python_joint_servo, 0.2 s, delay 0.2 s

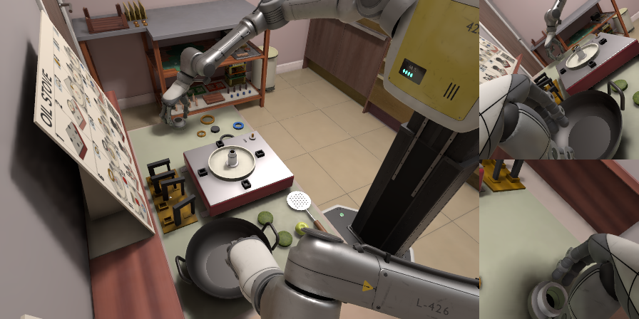R joints 23 73 -44 85 78 -30 -2, 608 -576 34, 0 0 -100, 97 25 0, 51, tips 13 17 134, 26 85 136, 7 85 135, -11 43 71. L joints 55 48 -51 86 110 -62 -57, 667 140 158, 0 -20 -98, 1 98 -20, 26, tips 15 -30 134, 25 -71 135, 7 -72 135, -11 -43 71. Torso joints 794. Base. Camera 799 350 699, -32 -64 -69, -90 44 1
right.servo_j([0.393, 1.277, -0.772, 1.479, 1.358, -0.527, -0.041])
right.gripper.move(0.051)
right.move_thumb(0.013, 0.017, 0.134)
right.move_index(0.026, 0.085, 0.136)
right.move_middle(0.007, 0.085, 0.135)
right.move_ring(-0.011, 0.043, 0.071)
left.servo_j([0.964, 0.833, -0.891, 1.496, 1.921, -1.082, -0.990])
left.gripper.move(0.026)
left.move_thumb(0.015, -0.030, 0.134)
left.move_index(0.025, -0.071, 0.135)
left.move_middle(0.007, -0.072, 0.135)
left.move_ring(-0.011, -0.043, 0.071)
torso.move(0.794)
base.move(0.000, 0.000, 0.000)

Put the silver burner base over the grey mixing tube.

right.servo_j([0.392, 1.270, -0.774, 1.473, 1.352, -0.524, -0.041])
right.gripper.move(0.049)
right.move_thumb(0.013, 0.019, 0.134)
right.move_index(0.026, 0.082, 0.136)
right.move_middle(0.007, 0.083, 0.135)
right.move_ring(-0.011, 0.044, 0.071)
left.move_thumb(0.015, -0.029, 0.133)
